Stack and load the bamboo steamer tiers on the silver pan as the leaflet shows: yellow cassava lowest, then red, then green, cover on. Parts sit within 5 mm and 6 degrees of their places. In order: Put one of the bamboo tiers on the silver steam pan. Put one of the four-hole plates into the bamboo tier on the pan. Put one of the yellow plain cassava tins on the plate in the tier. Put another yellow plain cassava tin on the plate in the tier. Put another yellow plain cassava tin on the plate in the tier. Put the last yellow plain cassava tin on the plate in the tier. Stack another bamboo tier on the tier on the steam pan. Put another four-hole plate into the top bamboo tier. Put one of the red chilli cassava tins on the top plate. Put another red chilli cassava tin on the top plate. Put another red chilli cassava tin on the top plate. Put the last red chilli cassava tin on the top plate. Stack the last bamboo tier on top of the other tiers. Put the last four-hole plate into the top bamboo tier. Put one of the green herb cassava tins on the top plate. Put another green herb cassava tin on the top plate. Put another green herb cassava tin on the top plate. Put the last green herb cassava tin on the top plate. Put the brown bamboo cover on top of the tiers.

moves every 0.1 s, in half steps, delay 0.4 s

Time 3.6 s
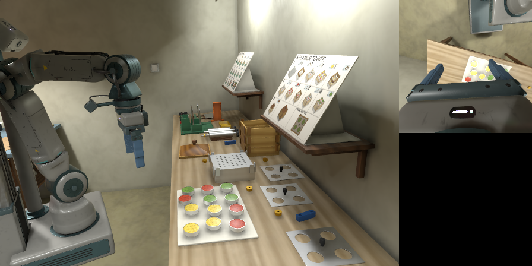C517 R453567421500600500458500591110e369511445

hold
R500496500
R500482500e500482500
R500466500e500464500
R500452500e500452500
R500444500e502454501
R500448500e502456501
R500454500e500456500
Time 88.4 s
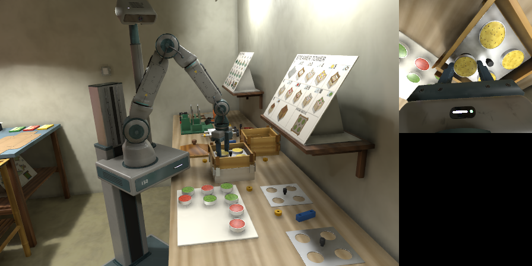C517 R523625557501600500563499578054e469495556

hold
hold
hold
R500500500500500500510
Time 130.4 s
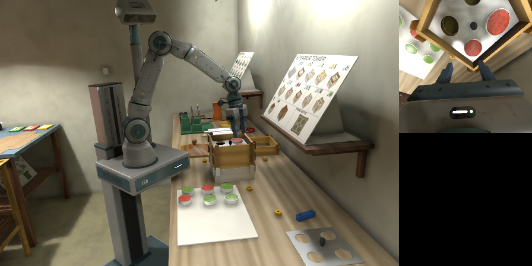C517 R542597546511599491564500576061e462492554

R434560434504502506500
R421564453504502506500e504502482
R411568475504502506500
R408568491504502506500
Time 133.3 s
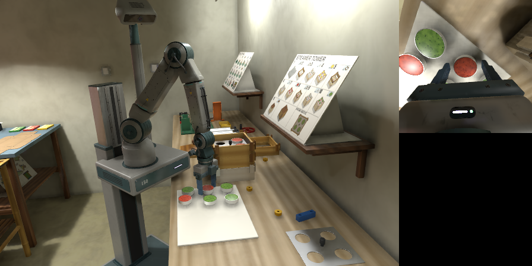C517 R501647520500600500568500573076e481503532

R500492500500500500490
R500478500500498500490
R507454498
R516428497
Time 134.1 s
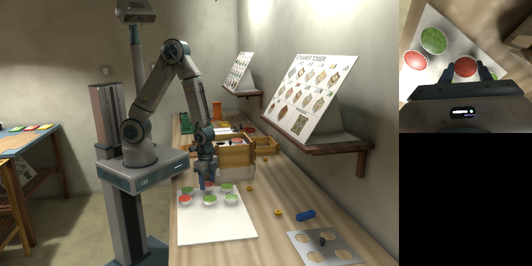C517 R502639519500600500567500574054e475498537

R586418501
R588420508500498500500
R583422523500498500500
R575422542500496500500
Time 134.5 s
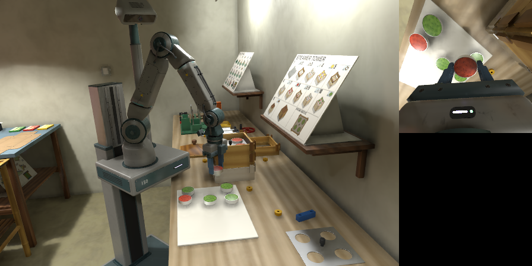C517 R516620518500600500567500574054e466493543

R553426562
R522434585501496498500
R490452600500496500500
R463468604500496500500
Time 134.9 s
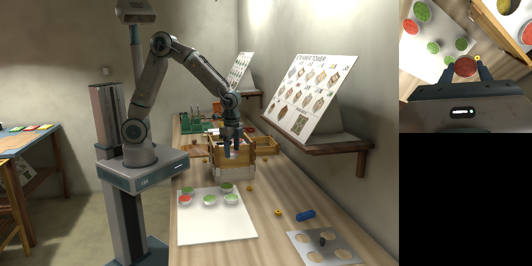C517 R533604522499600500566500575054e466493546

R447492601
R439514595
R448536573500498500500
R469558542
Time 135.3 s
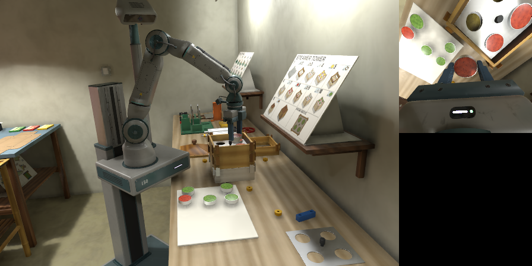C517 R533594541500600500564500577054e458490551

R489562515
R497548501
R498526499
R498510499
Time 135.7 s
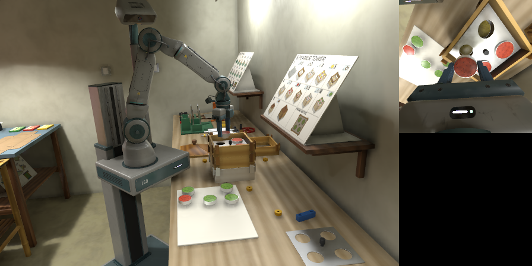C517 R523600556500600499563500578054e453488553

hold
hold
hold
hold
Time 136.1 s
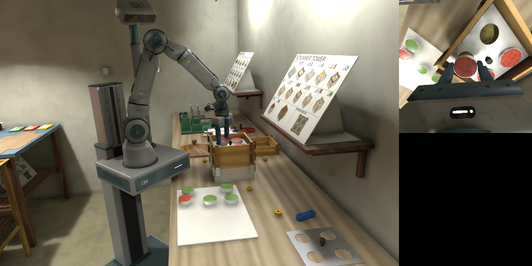C517 R523607557500600500563500578054e457490554

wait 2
R499512502
R499524504
R499532502
R497532501
R498528499e517508512
R500520500
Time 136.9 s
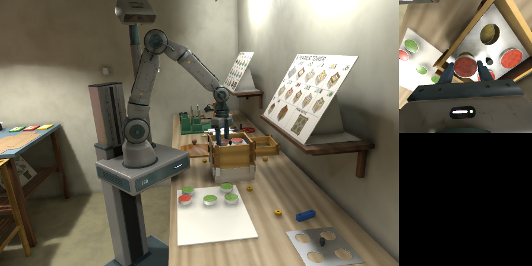C517 R523609557500600500563500578054e458490555

hold
R500502500
hold
hold
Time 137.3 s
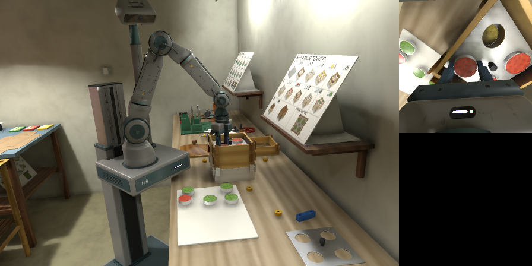C517 R522615557500600500563500578054e462492557

R500502500502500501510
R500502500503500499507
hold
R500502500500500500500
hold
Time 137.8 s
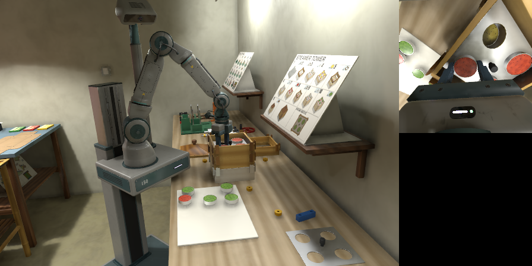C517 R523615557500600500563500578054e462492557

hold
hold
hold
R498486499
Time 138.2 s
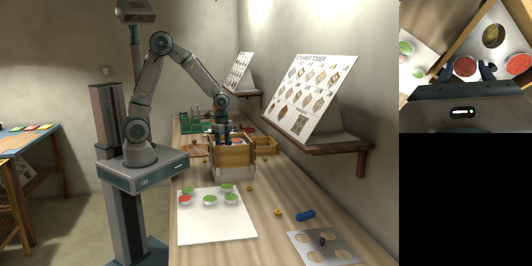C517 R523615557500600500563500578061e462492557

R498466499
R500444500
R504432495500498500500
R518432466499490497500
R535442432496480494500
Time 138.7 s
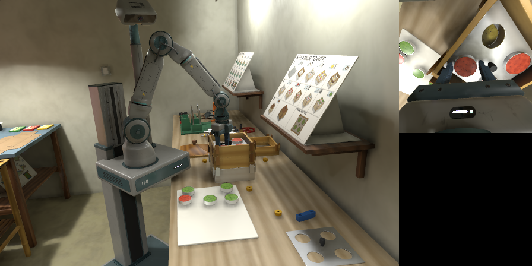C517 R522612557500600500563500578061e460491556

R548464406494472492500
R551482397494466492500
R549496396495464490500
R542502398495462490500
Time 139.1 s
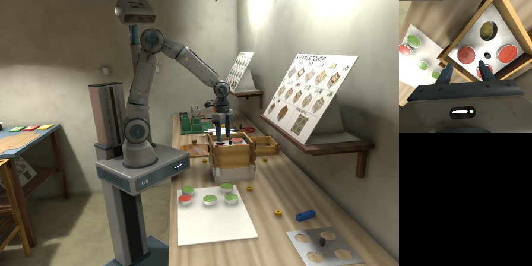C517 R526599551502600499558499582061e453488552

R534508404496462488500
R528512410496462488500
R518514415497462489500
R511516423497460489500
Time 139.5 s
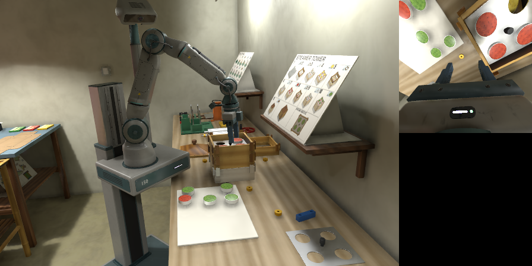C517 R535597530509600497536499593061e458490547

R502518431498460487500
R493520439500462487500
R483522444500462487500
R477522450502462488500
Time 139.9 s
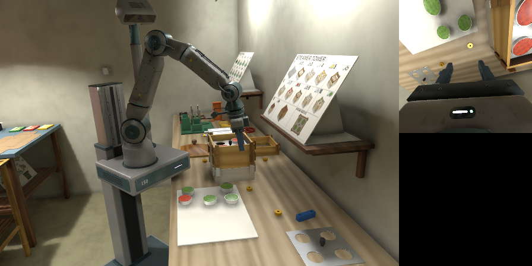C517 R539600513517599499509499600061e462492540

R468524458502462488500
R460526463502462488500
R451528471504462489500
R442530478504460489500
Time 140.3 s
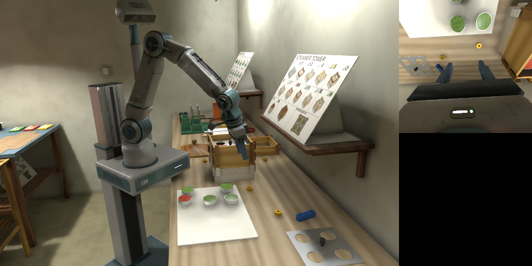C517 R537604501525597505482499598061e462493531

R433532486506460489500e480502464
R425534490505460491500
R417536497505462491500
R408538503507462492500
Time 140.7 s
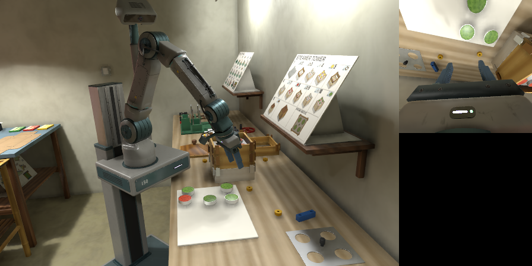C517 R527610495530594515456499590061e457493522

R400542509507462492500
R398544515507462492500
R394548521508464494500
R397548525508468494500
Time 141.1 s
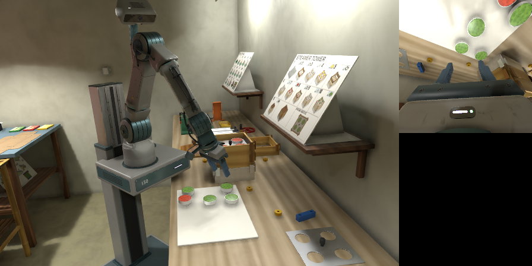C517 R510617494530591527434499575061e453494515

R408552522506472496500
R424550519505478497500
R449544513504486499500
R472534508502492501500
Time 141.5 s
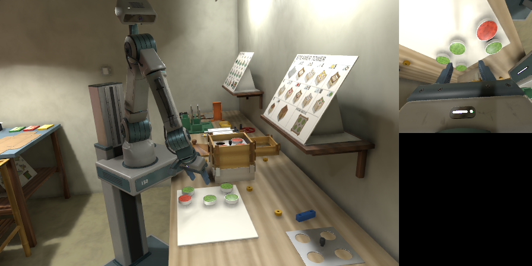C517 R489627499526588539417500556061e448496506

R491520503
hold
R500500500
hold
